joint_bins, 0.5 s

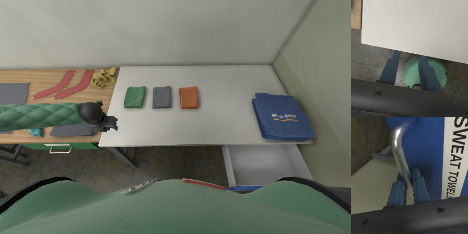R joints -14 70 -80 101 -64 -72 50, 170 -576 704, 80 -25 -55, 57 1 82, 12. L joints 72 74 -111 135 47 -64 72, 476 343 992, 17 0 -99, 0 -100 0, 32. Torso joints 930. Base. Head 0 58. Camera 125 -1 1674, 53 0 -85, 0 -100 0

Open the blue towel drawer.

125 128 127 127 126 125 130 0 128 128 128 128 128 128 128 75 128 128 128 128 128 128
